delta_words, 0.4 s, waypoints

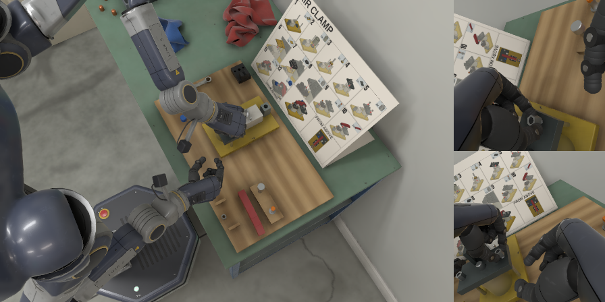R -62 910 334, 8 47 88, 100 0 -10, 10, tips 15 29 124, 15 64 125, 6 43 74, -10 40 66, -21 39 59. L -6 929 422, 3 98 21, -98 -1 21, 0, tips 15 -36 124, 16 -58 125, 7 -44 70, -10 -40 61, -21 -40 56. Base. Camera 1049, -2 93 37, 100 2 0

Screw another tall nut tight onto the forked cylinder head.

R right 0 open 1t500501500i500500500m500500500r500500499l500500500 L right 1 up 1 cw 41 tipright 1 close 1t501485495i503515494m500500496r500500497l500500497
